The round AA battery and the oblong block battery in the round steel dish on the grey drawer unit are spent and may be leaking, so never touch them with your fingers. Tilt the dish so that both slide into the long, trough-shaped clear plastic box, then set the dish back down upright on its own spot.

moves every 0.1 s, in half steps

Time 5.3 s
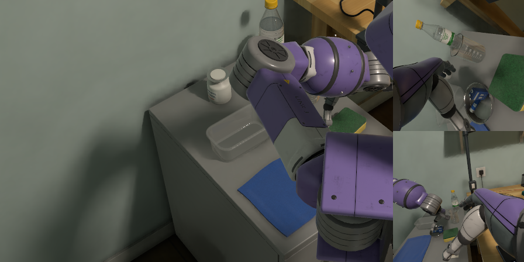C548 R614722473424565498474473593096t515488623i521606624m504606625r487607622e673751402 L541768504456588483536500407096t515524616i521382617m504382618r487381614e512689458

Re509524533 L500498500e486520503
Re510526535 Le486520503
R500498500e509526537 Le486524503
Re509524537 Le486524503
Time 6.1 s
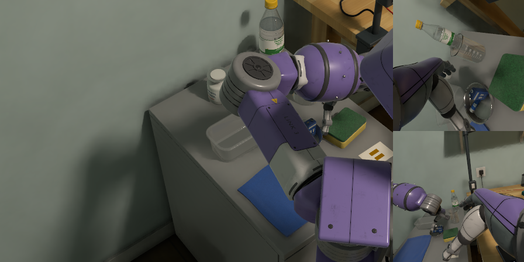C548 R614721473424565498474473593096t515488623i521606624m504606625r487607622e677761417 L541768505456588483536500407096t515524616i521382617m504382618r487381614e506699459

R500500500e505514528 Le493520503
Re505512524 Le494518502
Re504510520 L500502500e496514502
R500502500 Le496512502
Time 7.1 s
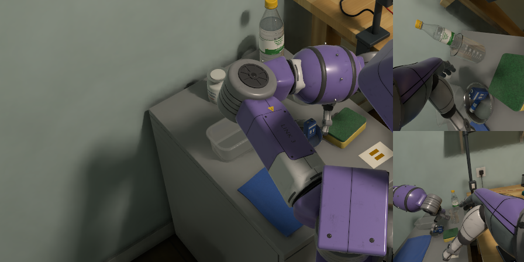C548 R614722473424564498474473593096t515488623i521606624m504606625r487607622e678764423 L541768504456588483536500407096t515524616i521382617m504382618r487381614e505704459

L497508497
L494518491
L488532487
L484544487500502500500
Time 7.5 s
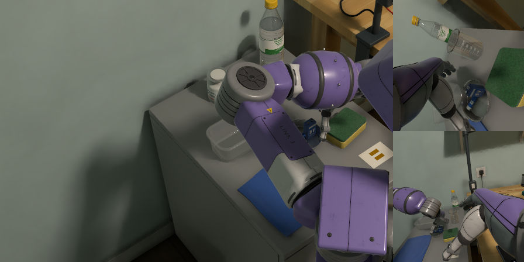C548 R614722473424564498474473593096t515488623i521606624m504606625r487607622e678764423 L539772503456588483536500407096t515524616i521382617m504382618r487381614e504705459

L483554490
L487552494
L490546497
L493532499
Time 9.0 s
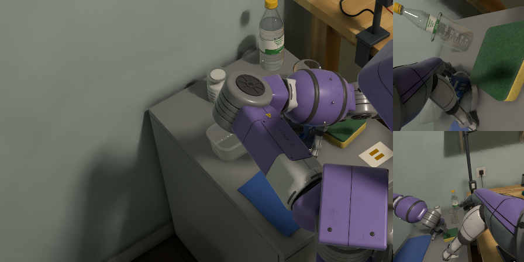C548 R614722473424564498474473593096t515488623i521606624m504606625r487607622e678764423 L536785501456588483535500406096t519515622i522395623m504394622r487381614e502711460

Lt498494501i499512502m500510502
Lt497498500i499513502m500509502
Lt497497499i500512501m500509501
Lt498493501i500513501m500509501
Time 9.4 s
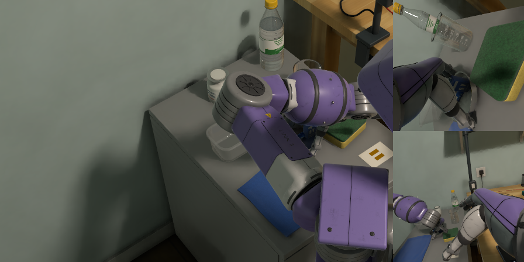C548 R614722473424564498474473593096t515488623i521606624m504606625r487607622e678764423 L536785501456588483535500407091t516513622i521408625m504406624r487381614e502711460

Lt500492502i500513501m500510501
Lt501493502i500512500m499510500
Li499513500m499511500
Lt501491502m500509500
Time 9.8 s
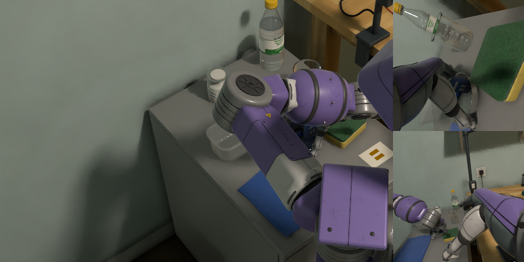C548 R614722473424564498474473593096t515488623i521606624m504606625r487607622e678764423 L536785501456588483535500407088t518513622i521410625m503409625r487381614e502711460

L500498500
L500492500498498501500
L500482500
L501466502e491492495
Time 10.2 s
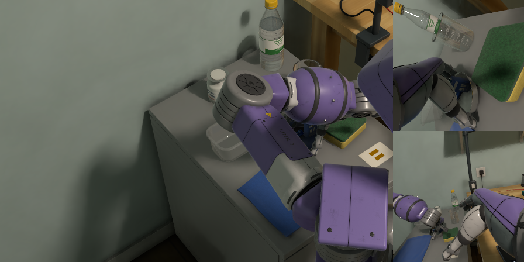C548 R614722473424564498474473593096t515488623i521606624m504606625r487607622e678764423 L536783501456588482536500407088t519513622i521410625m503409626r487381614e503710460

L498452501
L491436506500496500500
L483428511500492500500
L463436521500484500500
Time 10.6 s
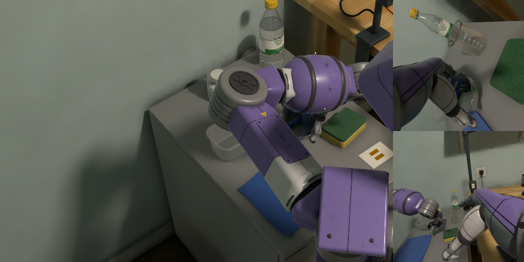C548 R614722473424565498474473593096t515488623i521606624m504606625r487607622e678764424 L535771503456588481539500408088t520512622i521410625m503409626r487381614e500705457

L446452533500478500500
L436474539500478500500
L434494540501480502500
L441506535501484502500
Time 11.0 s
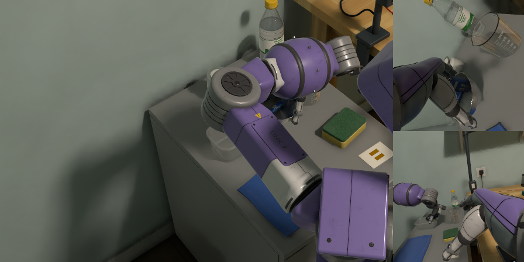C548 R614722473424564498474473593096t515488623i521606624m504606625r487607622e678764424 L522765510460588475553500415088t520512622i521410625m503409626r487381614e497704455

L453510528500490500500
L469510519500496500500
L479508513501498502500
L491504506
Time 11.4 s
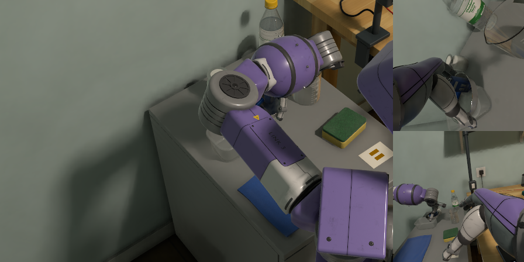C548 R614722473424565498474473593096t515488623i521606624m504606625r487607622e678764424 L514767514461588472557499418088t520512622i521410625m503409626r487381614e496705454

hold
hold
L500498500504500494500
L500496500510500487500
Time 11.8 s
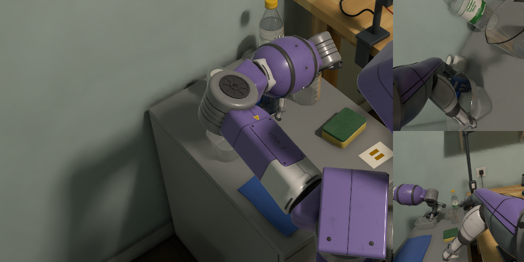C548 R614722473424564498474473593096t515488623i521606624m504606625r487607622e678764424 L514767514462588473557500418088t520512622i521410625m503409626r487381614e495705454

L499494498513500480500
L498494496517500474500
L497494497520500470500
L494494496522500469500
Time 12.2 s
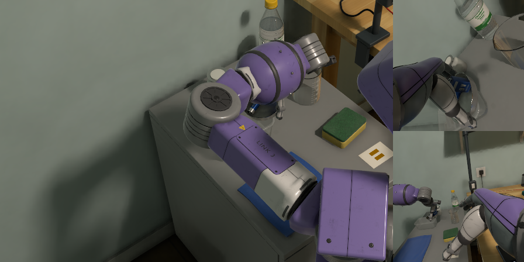C548 R614722473424564498474473593096t515488623i521606624m504606625r487607622e678764424 L514766514478596485557500418088t520512622i521410625m503409626r487381614e487706447

L492494497522500469500
L492496497521500468500
L491496495521500468500
L491496493521500468500
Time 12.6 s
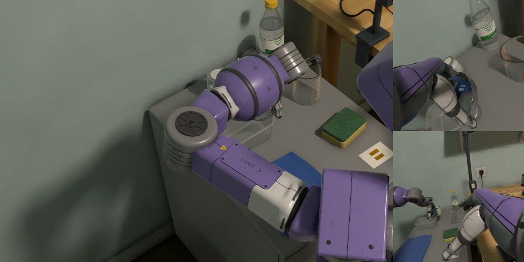C548 R614722473424564498474473593096t515488623i521606624m504606625r487607622e678764424 L514766514498600499557500418088t520512622i521410625m503409626r487381614e477711436

L490496491521500468500
L488496492521500468500
L488496492521500468500
L487496490523500467500
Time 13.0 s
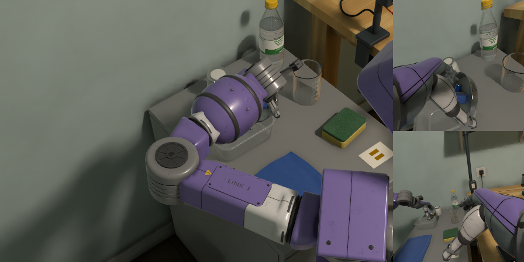C548 R614722473424564498474473593096t515488623i521606624m504606625r487607622e678764424 L512765513524596516557500418088t520512622i521410625m503409626r487381614e469717424

L485498491521500468500
L485500489521500468500
L485500489521500468500
L485500489521500468500e484522440
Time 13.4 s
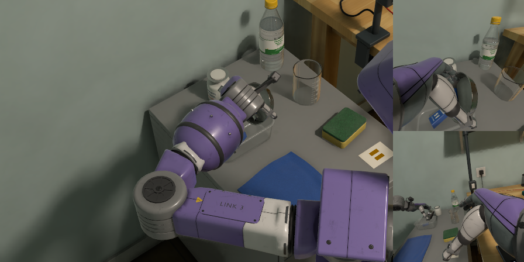C548 R614722473424564498474473593096t515488623i521606624m504606625r487607622e678764424 L511764512542586529557500418088t519512622i521410625m503409626r487381614e465723410

L485500489521500468500e488514444
L485500489523500467500e493518447
L483500490521500468500
L483500490521500468500
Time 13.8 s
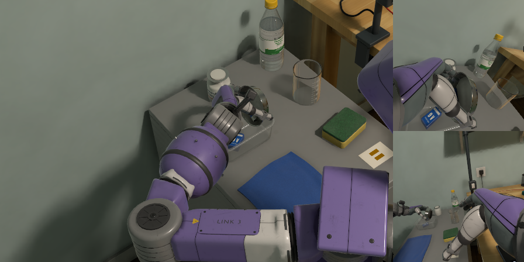C548 R614722473424564498474473593096t515488623i521606624m504606625r487607622e678764423 L508763510563565543557500418088t519512622i521410625m503409626r487381614e463727399

L485500489521500468500
L483502490523500467500
L483502490523500467500
L485502489521500468500
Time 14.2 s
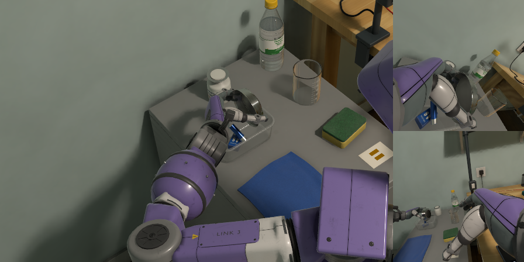C548 R614722473424564498474473593096t515488623i521606624m504606625r487607622e678764423 L505763508575541552557500418088t519512622i521410625m503409626r487381614e463732392

L487502490518500471500
L488502492516500476500
L491502495512500482500
L494502496508500488500
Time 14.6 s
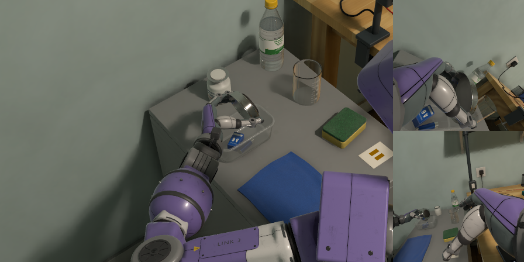C548 R614722473424565498474473593096t515488623i521606624m504606625r487607622e678764423 L503762506581521555556500417088t519512622i521410625m503409626r487381614e464738389

hold
hold
hold
L504496500495498504500
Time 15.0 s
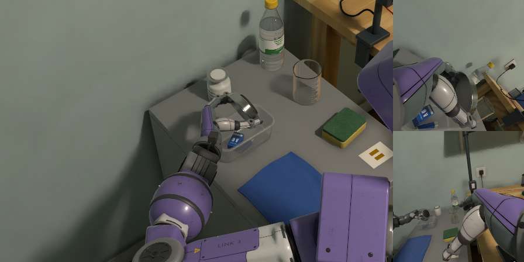C548 R614722473424564498474473593096t515488623i521606624m504606625r487607622e678764423 L502763506581518556557500418088t519512622i521410625m503409626r487381614e464739388

L508492499492498512500
L513486499487500520500
L515484500482500525500
L520484501479502528500
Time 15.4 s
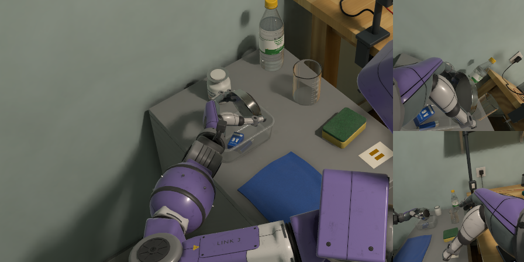C548 R614722473424564498474473593096t515488623i521606624m504606625r487607622e678764423 L504761506578530554557500418088t519512622i521410625m503409626r487381614e464734389

L522484500480502530500
L526484500479504532500e495462524
L526484500479504532500e497472529
L528486500479504532500e497476536
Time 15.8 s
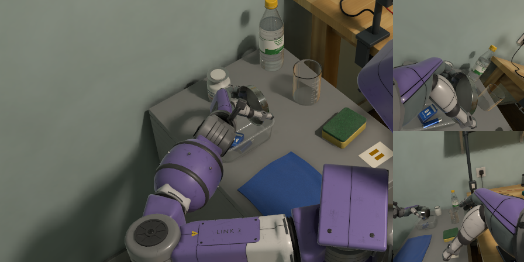C548 R614722473424564498474473593096t515488623i521606624m504606625r487607622e678764423 L508759506570554547556500417088t519512622i521410625m503409626r487381614e463727393

L525488498480504532500
L528488500480504532500
L528490500480506532500
L530492501479506534500
